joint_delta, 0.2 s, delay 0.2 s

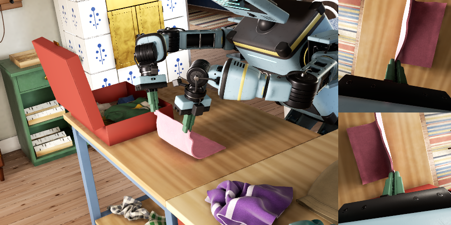R joints 133 22 -89 72 102 -73 -41, 651 -52 132, 16 37 -92, 98 0 18, 2. L joints 125 33 -76 78 91 -86 -46, 647 167 123, 16 -27 -95, -99 0 -17, 3. Torso joints 284. Base. Camera 1375 1458 791, -43 -82 -38, -86 50 -11

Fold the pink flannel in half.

R526580448709364624629498 L482591487704396602590498 B500500500
